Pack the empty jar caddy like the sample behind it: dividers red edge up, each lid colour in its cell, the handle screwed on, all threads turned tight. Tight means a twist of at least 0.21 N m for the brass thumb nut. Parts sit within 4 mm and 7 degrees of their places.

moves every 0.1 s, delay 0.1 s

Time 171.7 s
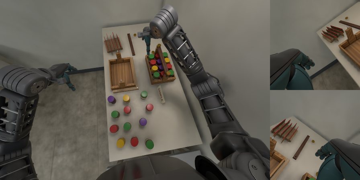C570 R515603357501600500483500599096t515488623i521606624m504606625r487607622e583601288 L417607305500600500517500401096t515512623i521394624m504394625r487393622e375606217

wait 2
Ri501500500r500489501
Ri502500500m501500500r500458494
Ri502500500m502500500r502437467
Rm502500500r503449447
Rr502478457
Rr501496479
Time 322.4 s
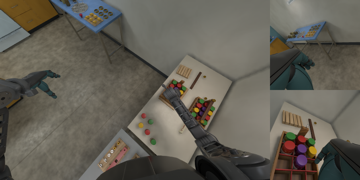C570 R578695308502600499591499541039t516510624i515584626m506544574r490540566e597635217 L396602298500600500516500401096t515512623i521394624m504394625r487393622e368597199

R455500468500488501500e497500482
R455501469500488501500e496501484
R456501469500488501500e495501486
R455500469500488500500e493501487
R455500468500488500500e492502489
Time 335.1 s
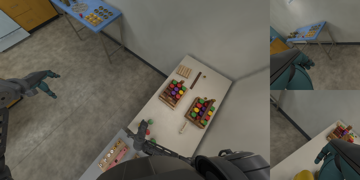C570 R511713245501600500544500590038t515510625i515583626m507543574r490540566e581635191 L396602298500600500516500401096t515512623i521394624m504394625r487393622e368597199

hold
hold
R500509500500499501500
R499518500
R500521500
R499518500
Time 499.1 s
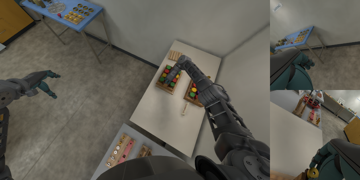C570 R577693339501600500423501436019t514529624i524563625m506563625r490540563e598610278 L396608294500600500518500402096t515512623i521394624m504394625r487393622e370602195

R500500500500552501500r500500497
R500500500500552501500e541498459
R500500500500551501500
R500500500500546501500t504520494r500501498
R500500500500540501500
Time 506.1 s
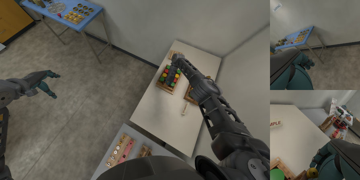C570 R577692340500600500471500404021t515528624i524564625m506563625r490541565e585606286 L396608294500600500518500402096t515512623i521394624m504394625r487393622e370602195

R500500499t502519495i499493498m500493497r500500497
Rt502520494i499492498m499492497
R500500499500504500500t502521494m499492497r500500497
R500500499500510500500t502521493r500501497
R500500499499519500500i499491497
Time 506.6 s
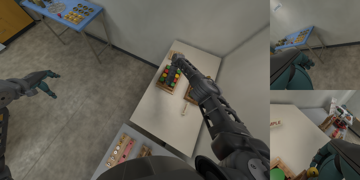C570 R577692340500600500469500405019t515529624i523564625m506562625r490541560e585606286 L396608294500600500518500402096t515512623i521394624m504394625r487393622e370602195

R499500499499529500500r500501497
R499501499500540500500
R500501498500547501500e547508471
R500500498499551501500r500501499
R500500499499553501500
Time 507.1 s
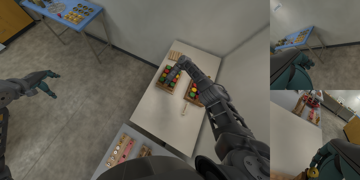C570 R577693340501600500417501445018t513530624i524564625m505562625r490542556e604610274 L396608294500600500518500402096t515512623i521394624m504394625r487393622e369602195

R499500499500553501500
R499500499500552501500e541497459
R499500499500549501500
R499500499500546501500t505520494
R499500499500542501500
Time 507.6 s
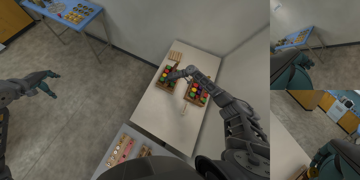C570 R577693339501600500406501533018t513530624i524564625m505563625r490543556e624608255 L396608294500600500518500402096t515512623i521394624m504394625r487393622e370602195

R499500499500536501500
R499501499500532501500
R499501499500530501500e505504486
R498500499500530501500e498519479
R499500499500531500500e492527476
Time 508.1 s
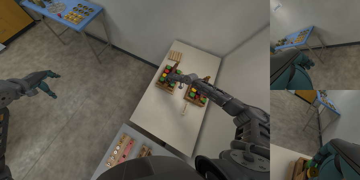C570 R577693339500600500443500582018t514530624i524565625m505563625r490543556e628608247 L396608294500600500518500402096t515512623i521394624m504394625r487393622e370602195

R500500500500532500500
R499501500499538500500t506519494i498490497
R500500500500546500500
R500500500500552500500
R500500500500553500500
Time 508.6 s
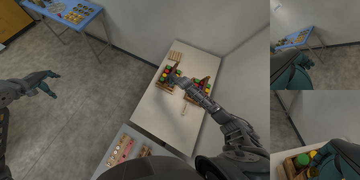C570 R576693339500600499500501600018t515530624i524565625m505562625r490543556e620622239 L396608294500600500518500402096t515512623i521394624m504394625r487393622e369602195

R500500500499553500500
R501500500499553499500
R501500501499553499500
R500500501499552499500t502520494i498489497m501494498e448512528
R501500500499552500500
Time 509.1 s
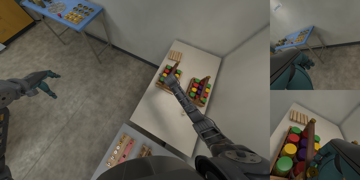C570 R576693340499600500582500557018t516530624i524565625m505561624r490543556e594638242 L396608294500600500518500402096t515512623i521394624m504394625r487393622e370602195

R501500500499552500500
R500500500498537499500
R500500500498516499500
R501500500499504500500
hold
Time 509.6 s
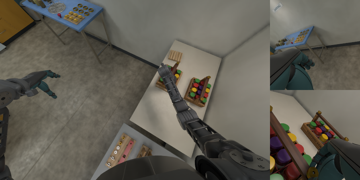C570 R576692340500600500599500490019t514529625i524564625m507562625r490543556e575638254 L396608294500600500518500402096t515512623i521394624m504394625r487393622e370602195

Rt504519494i498492497m499495497
R500500500500498500500t502509498i499496499m500497499
R500501501500495500500t500499500i500501500m500501500
R500501501499487500500t500497500i500502500m501502500
R500500501500477500500t500496500i500504500m500505500
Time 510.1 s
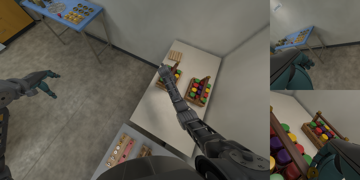C570 R576692340500600501600500492020t514528625i523565625m506562625r490543556e575638254 L396608294500600500518500402096t515512623i521394624m504394625r487393622e370602195

R500500501500464500500t500496500i500504500e535502478
R500501500500452500500i500502500m500503500
R501501500501445500500r500499502
R500500499501443500500t501500499m500502500r500499505e557483473
R499500500501443500500r500499506
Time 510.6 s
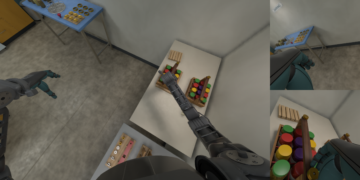C570 R576693340500600500574500567030t514523625i523569625m507568625r490542557e600636240 L396608294500600500518500402096t515512623i521394624m504394625r487393622e370602195

R499500501500443501500t501501500r500499506
R499500500500445501500r500499505e551462500
R500499500501447501500
R501499500501453501500r500499502
R501499501500462501500
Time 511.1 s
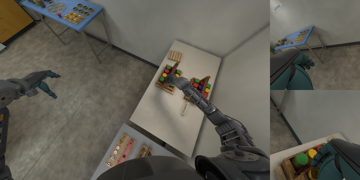C570 R576694339501600500492501600030t515524625i523569625m507569625r490541565e621621239 L396608294500600500518500402096t515512623i521394624m504394625r487393622e370602195

R501499501500469501500r500500501
R501499501500471501500
R502500501500471500500e503485517
R501500501500471500500
R500499501500470501500
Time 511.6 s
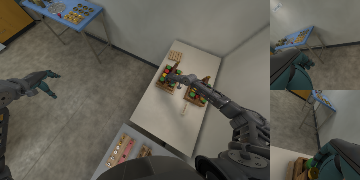C570 R577694339501600500437501577030t515524625i523569625m507569625r490540566e627608248 L396608294500600500518500402096t515512623i521394624m504394625r487393622e370602195

R499500500500469501500
R499500500501463500500
R499499500501455500500
R499499500501449500500
R499500501501445500500
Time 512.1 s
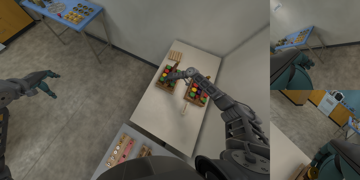C570 R577693339500600500403500523030t515524625i523569625m507569625r490540566e619612257 L396608294500600500518500402096t515512623i521394624m504394625r487393622e369602195

R499500500500443499500
R499500500500442499500e449487549
R500500500500443499500
R501500500501443499500
R501500500500455499500
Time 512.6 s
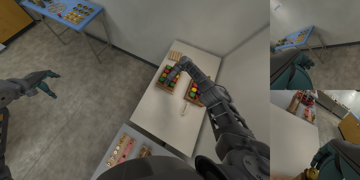C570 R577693340499600500430500429030t515524625i523568625m507569625r490540566e595609280 L396608294500600500518500402096t515512623i521394624m504394625r487393622e369602195

R502499500500477498500
hold
R502501499
hold
hold
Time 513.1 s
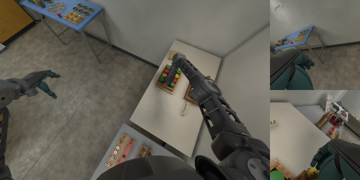C570 R577693340500600500464500407030t515524625i523569625m507569625r490540566e585607286 L396608294500600500518500402096t515512623i521394624m504394625r487393622e369602195

hold
R501500499t500506500i500496501m500496501
hold
R500500499t500503500i500495500m500495500
Rt500500499i500493499m500494499
